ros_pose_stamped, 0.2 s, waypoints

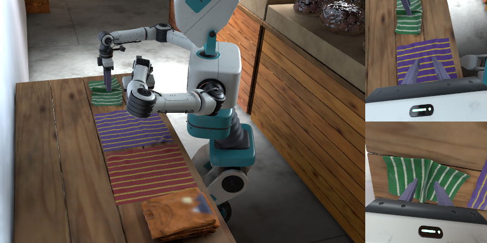R 565 -273 839, 0 0 -100, -38 92 0, 56. L 377 13 932, 19 -46 -87, -92 -38 0, 46. Base. Camera 99 1638 1864, 3 -85 -53, -100 -7 6
right_pose: {position: {x: 0.5654, y: -0.2727, z: 0.8392}, orientation: {x: 0.196, y: -0.981, z: 0.000, w: 0.001}}
right_gripper: {position: 0.0557}
left_pose: {position: {x: 0.3773, y: 0.0127, z: 0.9315}, orientation: {x: 0.803, y: -0.537, z: 0.216, w: 0.142}}
left_gripper: {position: 0.0460}
base: {forward: 0.0000, left: 0.0000, turn_left: 0.000}

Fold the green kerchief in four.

right_pose: {position: {x: 0.5644, y: -0.2737, z: 0.8262}, orientation: {x: 0.196, y: -0.981, z: 0.000, w: 0.001}}
left_pose: {position: {x: 0.3773, y: 0.0127, z: 0.9314}, orientation: {x: 0.803, y: -0.537, z: 0.216, w: 0.142}}
